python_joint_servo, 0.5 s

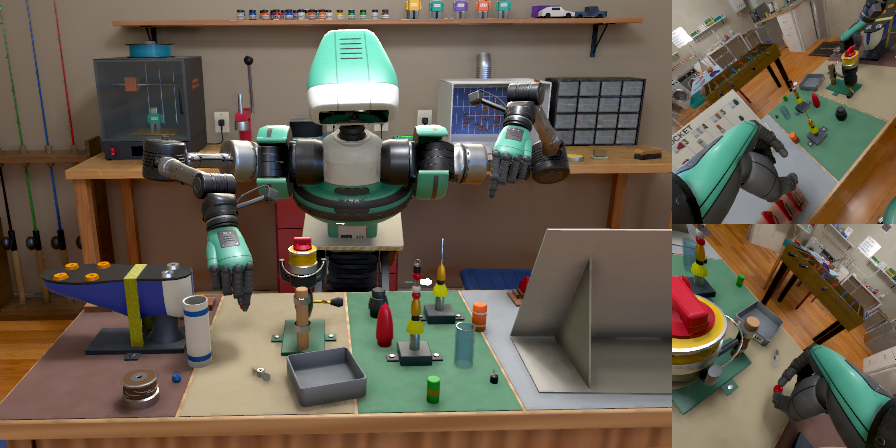R joints 121 52 -101 92 -92 54 -160, 653 -191 94, -1 3 -100, 92 38 0, 3, tips 15 33 124, 16 58 125, 7 45 65, -10 42 58, -22 41 52. L joints 136 98 -78 128 109 -86 23, 398 304 245, -4 -17 -98, -96 26 0, 15, tips 16 -26 124, 15 -68 126, 7 -43 74, -10 -40 66, -21 -39 60. Torso joints 124. Base. Camera 1652 20 545, -96 -4 -29, -4 100 -1
right.servo_j([2.113, 0.910, -1.766, 1.602, -1.600, 0.940, -2.788])
right.gripper.move(0.003)
right.move_thumb(0.015, 0.033, 0.124)
right.move_index(0.016, 0.058, 0.125)
right.move_middle(0.007, 0.045, 0.065)
right.move_ring(-0.010, 0.042, 0.058)
right.move_little(-0.022, 0.041, 0.052)
left.servo_j([2.372, 1.712, -1.363, 2.225, 1.904, -1.497, 0.402])
left.gripper.move(0.015)
left.move_thumb(0.016, -0.026, 0.124)
left.move_index(0.015, -0.068, 0.126)
left.move_middle(0.007, -0.043, 0.074)
left.move_ring(-0.010, -0.040, 0.066)
left.move_little(-0.021, -0.039, 0.060)
torso.move(0.124)
base.move(0.000, 0.000, 0.000)

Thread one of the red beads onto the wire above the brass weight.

right.servo_j([2.231, 0.696, -1.718, 1.395, -1.494, 1.081, -2.787])
right.gripper.move(0.000)
right.move_thumb(0.015, 0.039, 0.122)
right.move_index(0.017, 0.053, 0.124)
right.move_ring(-0.011, 0.042, 0.057)
right.move_little(-0.021, 0.041, 0.052)
left.servo_j([2.374, 1.710, -1.360, 2.223, 1.906, -1.500, 0.403])
left.move_thumb(0.016, -0.027, 0.124)
left.move_index(0.015, -0.068, 0.125)
left.move_little(-0.022, -0.039, 0.059)
torso.move(0.123)
